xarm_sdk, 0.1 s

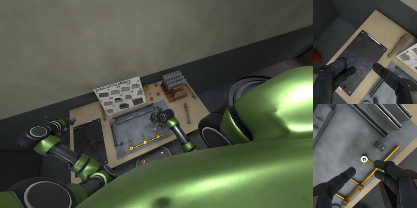R 346 -127 169, 1 -1 -100, -71 -71 0, 35, tips 0 -26 145, 12 26 146, -12 25 146. L 476 421 356, 33 29 -90, 57 -82 -6, 30, tips 0 24 146, 12 -23 147, -12 -23 147. Base. Camera 84 -11 1004, 45 -19 -87, -39 -92 1
right.set_servo_cartesian([346.2, -127.3, 168.8, -179.9, -0.7, -45.1])
right.set_gripper_position(234)
right.move_thumb(0.0, -26.5, 145.2)
right.move_index(11.5, 25.6, 146.2)
right.move_middle(-11.5, 25.3, 146.4)
left.set_servo_cartesian([476.3, 421.2, 355.8, -176.4, -25.7, 33.5])
left.set_gripper_position(202)
left.move_thumb(0.0, 23.8, 145.5)
left.move_index(11.5, -23.3, 146.7)
left.move_middle(-11.5, -23.3, 146.7)
base.move(0.0, 0.0, 0.0)

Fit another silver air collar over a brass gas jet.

right.set_servo_cartesian([349.0, -133.4, 166.7, -179.8, -0.3, -45.1])
right.set_gripper_position(235)
right.move_thumb(0.0, -26.5, 145.1)
right.move_index(11.5, 25.7, 146.2)
right.move_middle(-11.5, 25.4, 146.4)
left.set_servo_cartesian([479.9, 413.5, 357.1, -175.9, -25.8, 33.3])
left.move_thumb(0.0, 23.9, 145.2)
left.move_index(11.5, -23.3, 146.2)
left.move_middle(-11.5, -23.3, 146.2)
base.move(23.0, -38.4, 0.0)
